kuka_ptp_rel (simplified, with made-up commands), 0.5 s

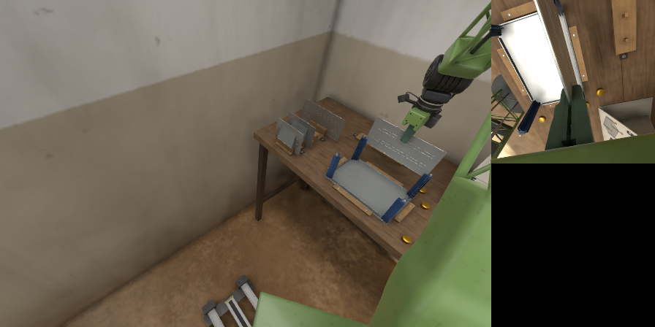R joints 12 28 113 0 39 -64, 735 -143 186, 0 0 -100, 79 -61 0, 1. Torso joints 605. Camera 17 217 706, 66 19 -73, 28 -96 0

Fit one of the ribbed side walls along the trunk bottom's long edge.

PTP_REL {A1 0.00, A2 5.11, A3 3.34, A4 0.03, A5 -8.47, A6 -0.04}
GRIP(0.4)
